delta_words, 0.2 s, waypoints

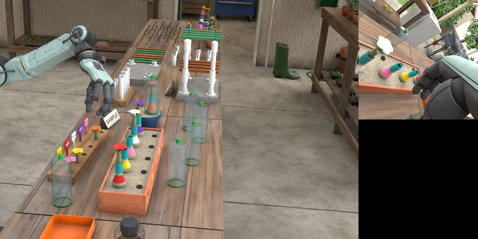R -248 605 1565, -17 93 -33, 74 -10 -67, 45, tips 19 24 149, 30 88 150, 8 89 150, -13 49 80. Base. Camera 817, 2 37 93, 100 -5 0

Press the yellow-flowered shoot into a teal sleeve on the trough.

R left 32 down 33 near 23 cw 5 open 1t500500500i500500500m500500500r500500500 B500500500
